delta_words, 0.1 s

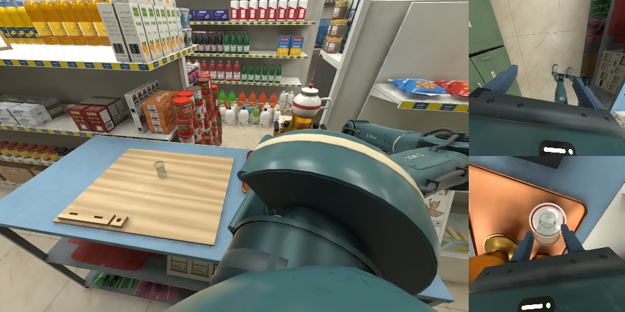R 408 502 526, -1 100 2, 36 2 -93, 55. L -545 256 -223, 0 100 0, 45 0 89, 110. Base. Head -63 38. Camera 1389, 0 62 79, 100 0 0

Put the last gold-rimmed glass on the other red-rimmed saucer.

R up 11 L right 0 B500500500 E501500
